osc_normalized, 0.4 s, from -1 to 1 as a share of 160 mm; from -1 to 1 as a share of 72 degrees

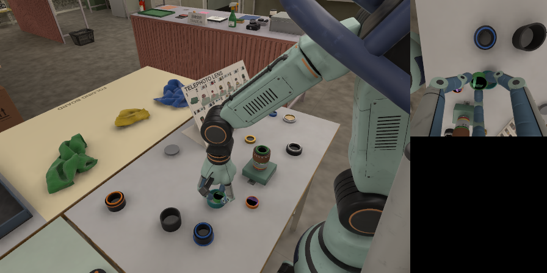R 303 116 115, 0 1 -100, 95 -31 0, 30, tips 0 -22 146, 20 11 146, -21 12 146. Base. Camera 38 500 701, 49 -62 -62, -80 -60 -4

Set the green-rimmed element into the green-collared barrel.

[-0.036, -0.577, 0.124, 0.001, 0.000, 0.226, 0.79, 0.000, 0.000, 0.000, 0.000, 0.000, 0.000, 0.000, 0.000, 0.000, 0.000, 0.000, 0.000]
